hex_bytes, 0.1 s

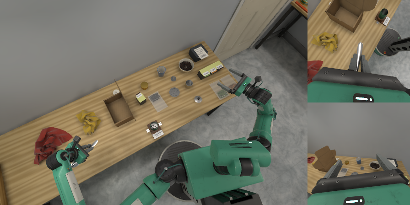R 411 814 460, -73 17 66, 66 -3 75, 110. L -364 939 80, 29 90 33, 76 0 -65, 13. Base. Camera 1221, 0 94 35, 100 0 0

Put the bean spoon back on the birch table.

8017FC8018008008000007FB7FA802800800800FFF7B3987801
